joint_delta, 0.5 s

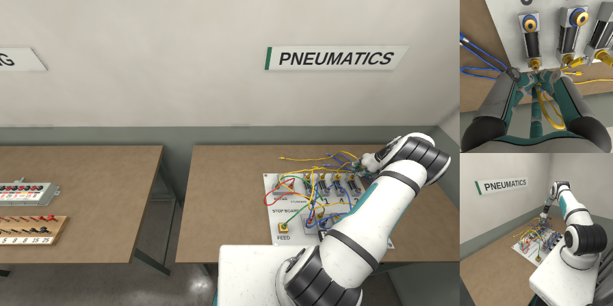R joints 47 65 61 15 50 -86, 578 -479 112, 19 8 -98, 84 50 20, 9, tips 0 -9 142, 10 -4 145, 9 11 144, -9 12 144, -9 -4 146. Torso joints 842. Base. Camera 19 183 934, 64 0 -77, 0 -100 0

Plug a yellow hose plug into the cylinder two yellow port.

R497518494491486506496t500513491i473508479m477479476r520482481l533508471 B500500500
